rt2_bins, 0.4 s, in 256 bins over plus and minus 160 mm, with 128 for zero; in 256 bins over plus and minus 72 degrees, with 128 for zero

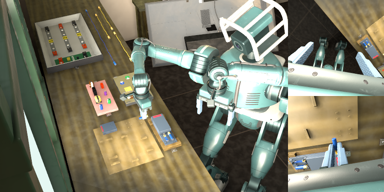R 349 -366 63, 0 0 -100, -52 -85 0, 9. L 416 18 302, 0 0 -100, 0 -100 0, 110. Base. Camera 1337 416 1241, -60 -47 -64, -57 82 -6

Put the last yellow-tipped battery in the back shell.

0 143 192 132 128 128 212 255 128 128 128 128 128 128 0 128 128 128
